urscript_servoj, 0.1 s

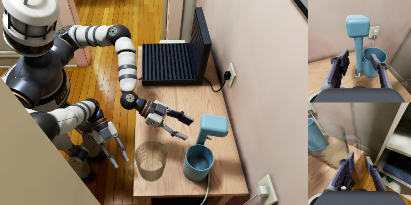R joints 146 18 48 131 -118 -95 152, 443 -204 841, 66 -51 -55, -63 -77 -4, 31. L joints 135 -2 59 79 -140 -60 107, 651 -49 927, 94 -5 -33, -6 -100 -1, 60. Torso joints 377. Camera 667 -494 1654, -18 58 -80, 96 29 0
servoj([2.5434, 0.3151, 0.8418, 2.2884, -2.0516, -1.6549, 2.6443]) # right
rq_move(190) # right
servoj([2.3533, -0.0341, 1.0265, 1.3808, -2.4502, -1.0488, 1.8686]) # left
rq_move(128) # left
set_torso([0.377])

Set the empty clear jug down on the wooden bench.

servoj([2.5965, 0.3378, 0.8610, 2.3821, -2.0510, -1.6575, 2.6413]) # right
servoj([2.4093, 0.0527, 1.0343, 1.5213, -2.4727, -1.0170, 1.8753]) # left
